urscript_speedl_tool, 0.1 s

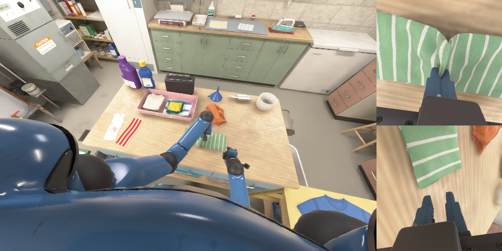R 265 789 297, 16 70 70, 16 -72 68, 22. L 101 789 407, 0 100 1, 98 0 -22, 4. Base. Camera 851, 0 85 53, 100 0 0

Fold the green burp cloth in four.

speedl(in_tool([0.000, 0.000, 0.000, 0.00, 0.00, 0.00]), a=5) # right
rq_move(195) # right
speedl(in_tool([0.002, 0.005, -0.001, 0.00, 0.00, 0.00]), a=5) # left
rq_move(239) # left
set_base([0.000, 0.000, 0.00])
